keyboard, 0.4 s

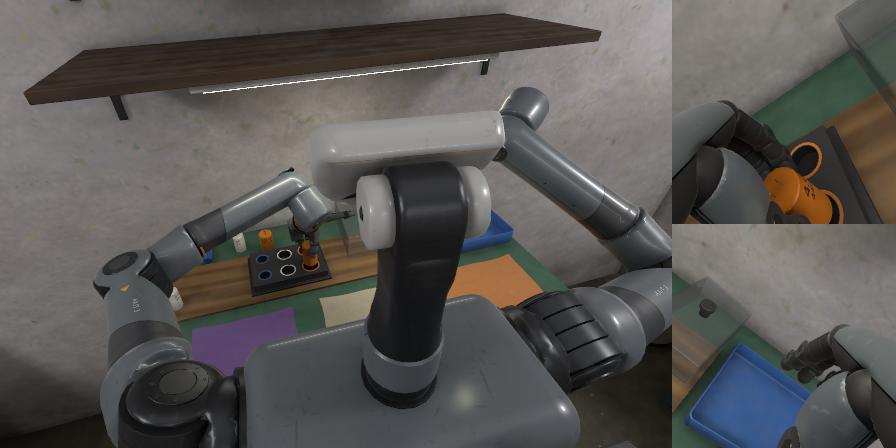R 269 424 698, 0 100 0, -25 0 97, 96, tips 17 -13 122, 29 106 124, 6 107 125, -18 107 121. L -94 614 709, 0 100 1, 41 1 -91, 31, tips 17 -22 123, 26 -69 125, 6 -69 124, -13 -42 57. Base. Camera 715, -2 61 80, 100 4 0

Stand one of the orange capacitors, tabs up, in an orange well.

L> a1 f6 x15
